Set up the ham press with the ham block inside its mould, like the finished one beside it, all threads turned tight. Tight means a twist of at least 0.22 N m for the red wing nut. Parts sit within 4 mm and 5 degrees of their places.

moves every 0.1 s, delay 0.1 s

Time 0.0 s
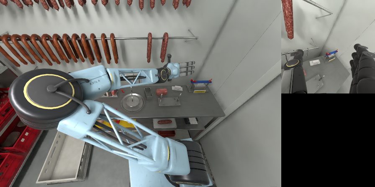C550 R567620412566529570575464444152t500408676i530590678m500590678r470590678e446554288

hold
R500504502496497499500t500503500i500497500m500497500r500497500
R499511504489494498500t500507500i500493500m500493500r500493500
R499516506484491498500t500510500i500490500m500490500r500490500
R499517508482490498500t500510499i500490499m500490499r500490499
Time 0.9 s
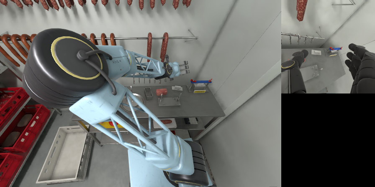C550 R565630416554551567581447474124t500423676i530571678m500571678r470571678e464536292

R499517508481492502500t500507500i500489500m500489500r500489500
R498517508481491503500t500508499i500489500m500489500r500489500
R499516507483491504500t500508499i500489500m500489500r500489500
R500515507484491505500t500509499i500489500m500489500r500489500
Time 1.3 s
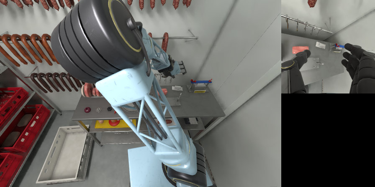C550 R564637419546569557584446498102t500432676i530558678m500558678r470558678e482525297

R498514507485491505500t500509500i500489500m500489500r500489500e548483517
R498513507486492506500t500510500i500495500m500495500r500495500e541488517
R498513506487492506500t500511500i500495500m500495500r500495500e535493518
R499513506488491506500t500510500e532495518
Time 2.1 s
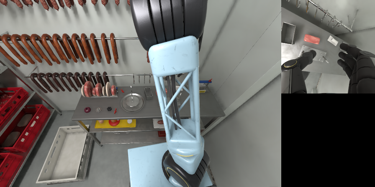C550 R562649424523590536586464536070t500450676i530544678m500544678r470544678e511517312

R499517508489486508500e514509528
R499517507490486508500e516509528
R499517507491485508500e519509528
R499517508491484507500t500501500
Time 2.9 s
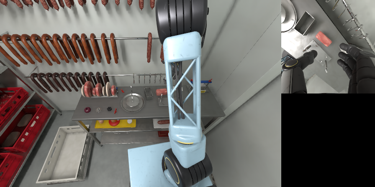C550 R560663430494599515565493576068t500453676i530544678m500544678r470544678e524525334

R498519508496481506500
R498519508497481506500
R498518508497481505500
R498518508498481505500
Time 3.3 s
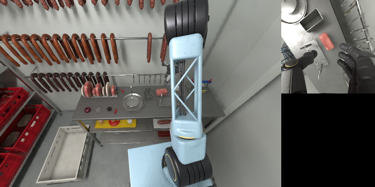C550 R559670433483598506542502591068t500453676i530544678m500544678r470544678e532531344

R497519508499480504500
R497519507501480504500
R498518507501480503500
R498518507502480503500
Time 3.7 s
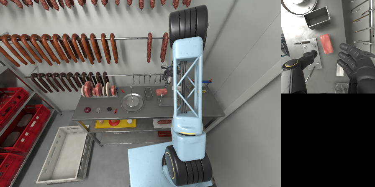C550 R558678436477597499515504599068t500453676i530544678m500544678r470544678e537538353

R497519507503480503500e508514515
R497518507504481502500e507513513
R498514505503486501500
R499506503
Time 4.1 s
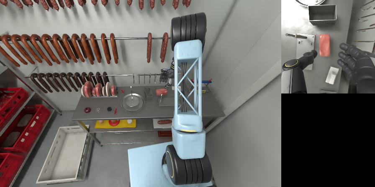C550 R557685439475597496487501599068t500453676i530544678m500544678r470544678e541543359

hold
R500499500500500500500
hold
hold
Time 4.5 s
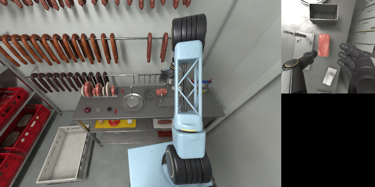C550 R556686439475597496484500599068t500453676i530544678m500544678r470544678e542544360

hold
R496517494
R492534489
R490544486
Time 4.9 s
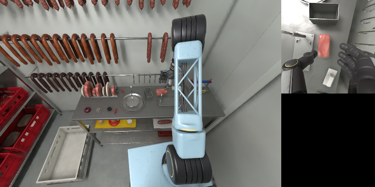C550 R555693437474597496484500599068t500453676i530544678m500544678r470544678e542547362

R491539489t500502500i500498500m500498500r500498500
R494532493t500505500i500495500m500495500r500495500
R496524497
R498514499t500501500i500499500m500499500r500499500
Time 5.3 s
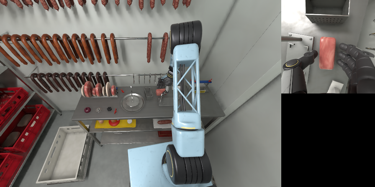C550 R552706434474597495484500599061t500456676i530541678m500541678r470541678e543552366

Rt500504500i500498500m500498500r500498500
Rt500501500
Rt500502500i500499500m500499500r500499500
hold
Rt500503500i500497500m500497500r500497500
Rt500507500i500493500m500493500r500493500
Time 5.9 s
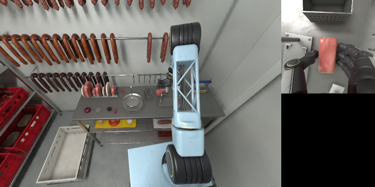C550 R552707434475597496484500599058t500458676i530539678m500539678r470539678e543553367

Rt500510500i500490500m500490500r500490500
Rt500501500i500501500m500501500r500501500
Rt500503499i500501500m500501500r500501500
Rt500506498i500499499m500499499r500500499
Rt500508498i500497499m500497499r500497499
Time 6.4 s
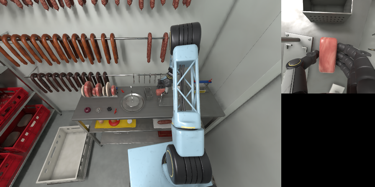C550 R552707434475597496484500599048t500463676i530535678m500535678r470535678e543553367

Ri500497499
Rt500510498i500494499m500495499r500495499
R500499500500499501500
Rm500494499r500494499
R501499500500500500500
hold
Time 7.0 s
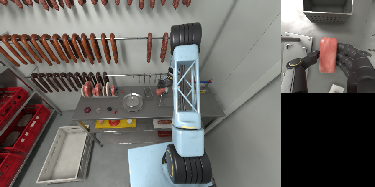C550 R552707434474596496483500599046t500464676i530534678m500534678r470534678e544553367

hold
hold
hold
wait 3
R500481499e495489491
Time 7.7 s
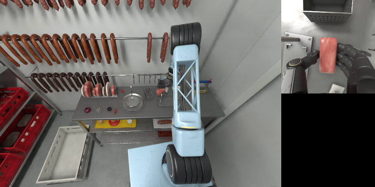C550 R552707434474597496484500599046t500464676i530534678m500534678r470534678e543553367

R502463499500501500500e493479483
R508449498501502500500e496472476
R517449495500503500500
R532458491500503500500
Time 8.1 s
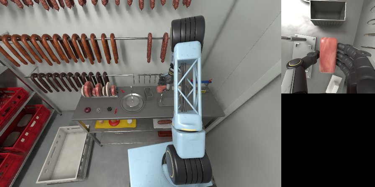C550 R555691433474597497486499599046t500464676i530534678m500534678r470534678e542543358

R541469485499503500500
R540478474499503500500
R530481464
R512486453500502500500
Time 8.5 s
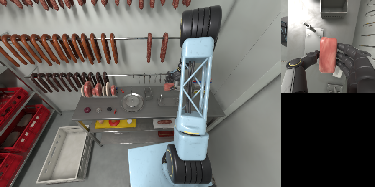C550 R569681426474597498490500599046t500464676i530534678m500534678r470534678e547537352

R498495450500503500500
R493517461499503500500
R494536476499503500500e501508510
R498543490
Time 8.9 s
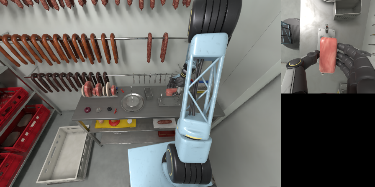C550 R569686408474597499494499600046t500464676i530534678m500534678r470534678e550531345

R499534497500502500500
R500517498500501500500
R501506499
hold
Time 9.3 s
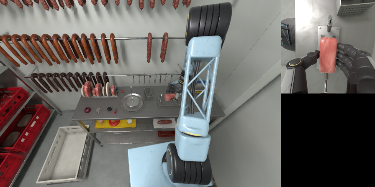C550 R569695407474597499496500600046t500464676i530534678m500534678r470534678e551535350

hold
hold
R498506500
R497514500500501500500
R497519499
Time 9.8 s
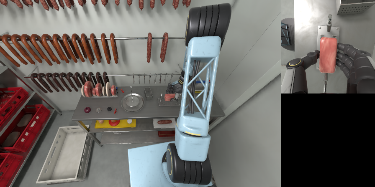C550 R568698407474597499496500600046t500464676i530534678m500534678r470534678e551536351

R498519499
R499516499
R499512500
R500506500
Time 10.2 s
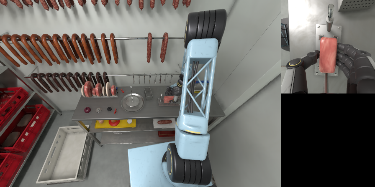C550 R567705407474596499496500600046t500464676i530534678m500534678r470534678e553540355

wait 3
R500502500t500504499i500497500m500498500r500498500
Rt500499500i500499500m500499500r500499500
Ri500501500m500501500r500501500
hold
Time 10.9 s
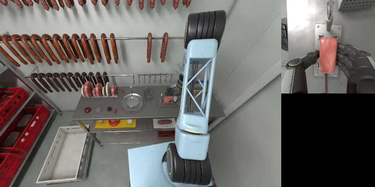C550 R567705407474597499496500600047t500463675i530534678m500534678r470534678e553540356

Rt500500499i500502500m500502500r500502500
Rt500499500
Rt500495500i500505500m500505500r500505500
Rt500493500i500506500m500506500r500506500
Rt500495500
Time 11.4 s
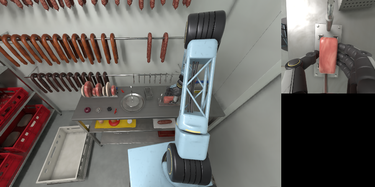C550 R567706407474597499496500600052t500461675i530537678m500537678r470537678e553541356

hold
Ri500501500
hold
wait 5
R500486499500504500500
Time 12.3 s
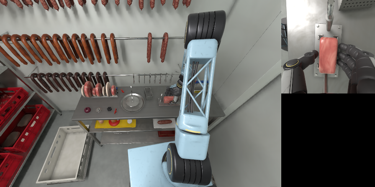C550 R567706407474597499496500600061t500456675i530541678m500541678r470541678e553541356

R500471499500508500500
R500460499500513501500e487476475
R499460500500517501500t500498500i500502500m500502500r500502500e487477474
R497462501500519501500t500494500i500506500m500506500r500506500e487477472
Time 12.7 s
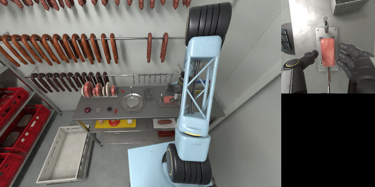C550 R567694407473596503510500600062t500456675i530541678m500541678r470541678e551535350

R494462501500520501500t500492500i500508500m500508500r500508500
R487464502500520502500
R480468505500519502500
R473475507500519501500
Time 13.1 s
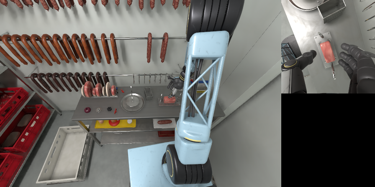C550 R564679408473596511537500593076t500450675i530549678m500549678r470549678e545526338

R467483509500519501500
R464492510501519501500
R463499510501519501500
R462503510501520501500
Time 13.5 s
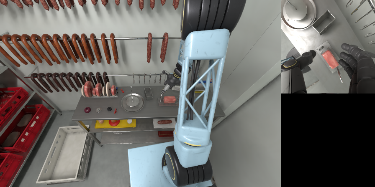C550 R551673412476595518560500580077t500449675i530549678m500549678r470549678e538521329

R461506510501520501500
R462508510501519501500
R463509510501519501500
R463511510502519500500
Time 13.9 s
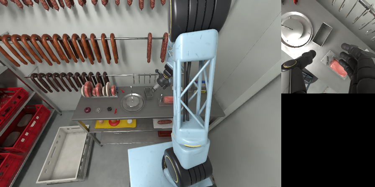C550 R536676416481595525580501560077t500449675i530549678m500549678r470549678e529521328

R464513510502519500500e469508503
R467519508502519500500
R472524507501519501500
R483528504501518501500
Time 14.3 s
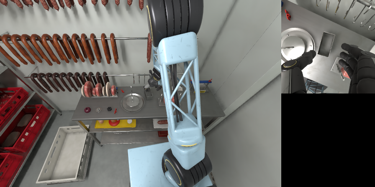C550 R522682420488594531593500536077t500448675i530549678m500549678r470549678e517524330

R493527502502516500500
R499518500
R500506500501503500500
R500500500
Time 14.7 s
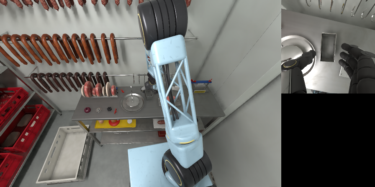C550 R519691421494594534598500519077t500448675i530549678m500549678r470549678e512529335

hold
hold
hold
R499511505
R498522510500501500500
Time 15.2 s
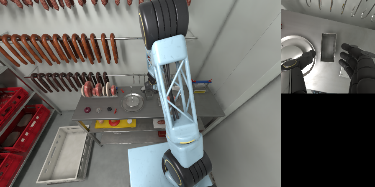C550 R519691421493594534598500519077t500448675i530549678m500549678r470549678e513529336

R498529512
R498525510t500502500i500498500m500498500r500498500
R499520506500500500500t500505500i500495500m500495500r500495500
R499515503
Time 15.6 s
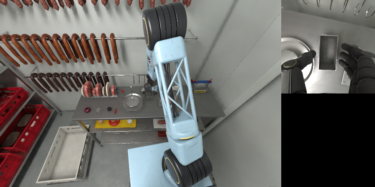C550 R518702425494594534598500518076t500449675i530549678m500549678r470548678e517536347

R499508502t500503500i500499500m500499500r500499500
Rt500510500i500495500m500495500r500495500
Rt500501500i500499500m500499500r500500501
Rt500507500i500495500m500495500r500496500
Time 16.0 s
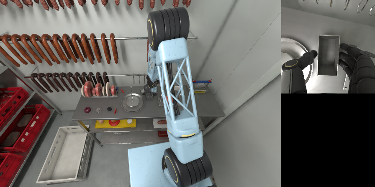C550 R517705426494594533598500518067t500454675i530545678m500545678r470545678e519537349

Rt500498500i500500501m500500501r500500501
Rt500503500i500497500m500497500r500496500
Rt500505500i500495500m500495500r500495500
Rt500505501r500494500
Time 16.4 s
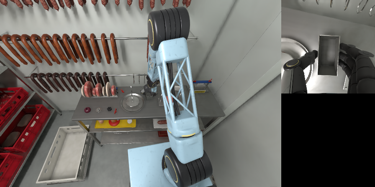C550 R517705426494594534598500518061t500458676i530542678m500542678r470542678e520537349

Rt500499500i500499500m500499500r500499500
Rt500510498i500495499m500495499r500495499
Rt500521495i500490498m500490498r500490498
Rt500529492i500485497m500485497r500485497
Rt500528492r500485497
Rt500528491i500483496m500484496r500483496
hold
Rm500484497
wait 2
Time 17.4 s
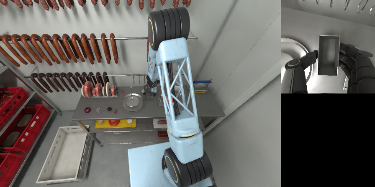C550 R518705426494594534598500518055t500461676i530539678m500539678r470539678e520537349

R500483500500496500500
R501466500500492500500
R500452499500486500500
R503450498500483500500
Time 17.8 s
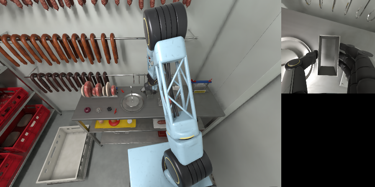C550 R518697426491594533597500525055t500461676i530539678m500539678r470539678e516534344

R508451499500481500500
R512452497500480500500e513479472
R519456494500479500500
R526460491499479500500
